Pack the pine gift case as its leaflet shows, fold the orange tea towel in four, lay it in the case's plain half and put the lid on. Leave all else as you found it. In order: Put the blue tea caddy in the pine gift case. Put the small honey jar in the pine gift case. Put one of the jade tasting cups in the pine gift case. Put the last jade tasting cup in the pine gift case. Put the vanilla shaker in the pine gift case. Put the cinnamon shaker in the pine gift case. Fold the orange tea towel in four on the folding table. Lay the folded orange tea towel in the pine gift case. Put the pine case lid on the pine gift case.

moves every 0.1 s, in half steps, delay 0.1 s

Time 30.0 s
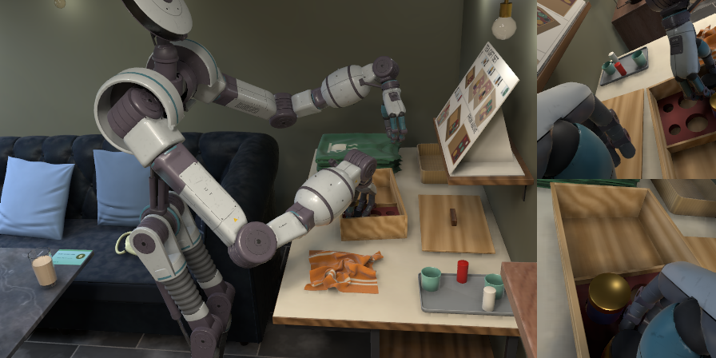C526 R556740653470595499567522571040t521527653i530587655m506588654e471703562 L602693712500600500481500598030t521467653i530417655m506417655e501678768

R500502500
hold
hold
R500500500t501510498i500492499m500497499
Rt500503500i500497500m500499500
Rt500499500i500501500m500501500
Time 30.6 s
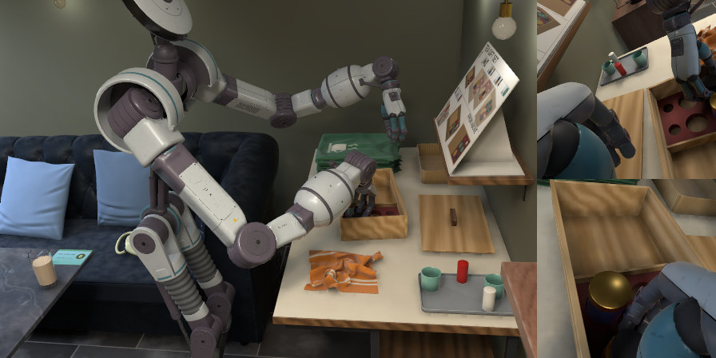C526 R556741653470595499567522571041t521527653i530587655m505588654e471703562 L602693712501600500481500598030t521467653i530417655m506417655e501678768

hold
Ri500501500m500501500
Rt500499500i500501500m500501500
Rt500497500i500503500m500504500
Ri500504500
Rt500497500i500503500m500502500
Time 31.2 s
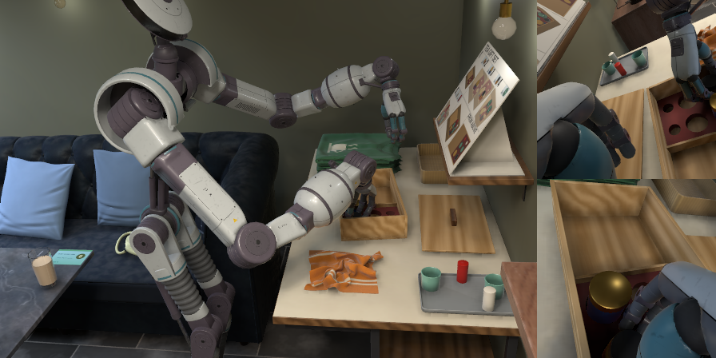C526 R555741653470595499567522571046t521524653i530590655m505591654e471703562 L601693712500600500481500598030t521467653i530417655m506417655e501678768

Ri500501500
R500498500t501500500i500501500
R500490500t500501500
R500476500
R500454500
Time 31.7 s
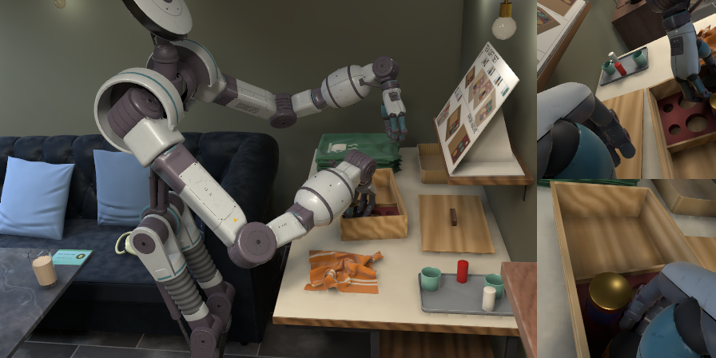C526 R556739653470595499567522571051t521522653i530593655m505593654e471703562 L602693712500600500481500598030t521467653i530417655m506417655e501678768

R502436499t500499500i500501500m500502500
R507426488t500496500i500505500m500505500
R513430475500502500500t500492500i500508500m500509500
R524456452498510497500i500508500
R532482432497516492500t500495500
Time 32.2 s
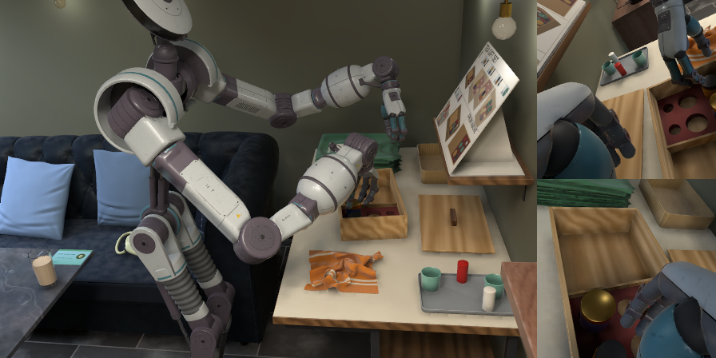C526 R557723650471596500569521570061t521517653i530599655m505599654e475698560 L601693712501600500481500598030t521467653i530417655m506417655e501678768

R539502413496520490500
R546510402496522490500
R550512397498522489500
R550512397498522489500
R549512398495522489500
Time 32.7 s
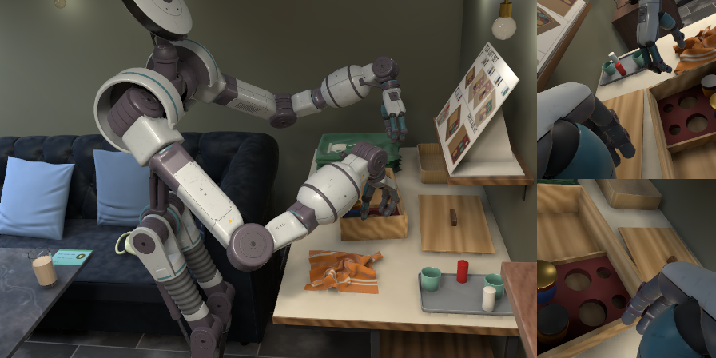C526 R569724626479598502582516555067t521514653i530602655m505602654e471696549 L601693712501600500481500598030t521467653i530417655m506417655e501678768

R549512398495522489500
R549512398497522488500
R549514398497522488500
R547514399495522489500
R550512399495522489500
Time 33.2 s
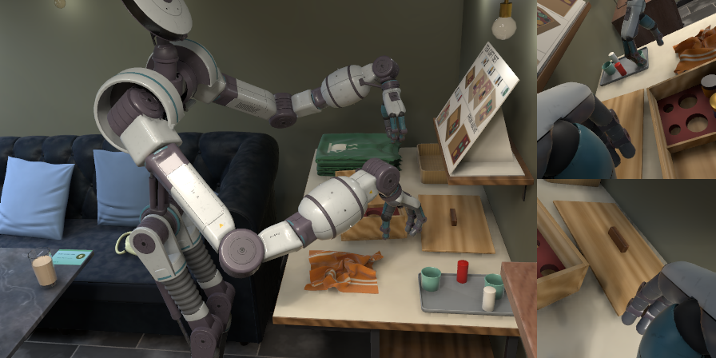C526 R582727600488599503592510537068t521514653i530602655m505602654e465694540 L601693712501600500481500598030t521467653i530417655m506417655e501678768

R550512399495522489500
R548512401495520489500
R543512411495518489500
R536510427496516490500
R525508451497512492500
